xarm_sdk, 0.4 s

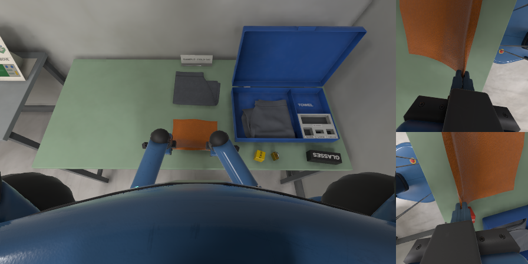R 384 -82 93, 15 0 -99, 99 -3 15, 3. L 392 147 94, 15 -1 -99, -99 4 -15, 6. Base. Head 0 66. Camera 90 0 967, 41 0 -91, 0 -100 0
right.set_servo_cartesian([383.8, -82.3, 93.4, 171.2, -0.4, 88.0])
right.set_gripper_position(27)
left.set_servo_cartesian([392.4, 146.9, 93.7, -171.1, -0.1, -92.1])
left.set_gripper_position(57)
base.move(0.0, 0.0, 0.0)
head.move(0.0, 65.8)

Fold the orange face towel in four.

right.set_servo_cartesian([389.9, -67.6, 139.3, 168.4, -1.2, 83.2])
right.set_gripper_position(0)
left.set_servo_cartesian([416.4, 160.8, 140.8, -168.5, 0.9, -96.3])
left.set_gripper_position(66)
base.move(0.0, -0.2, 0.0)
head.move(0.1, 65.7)
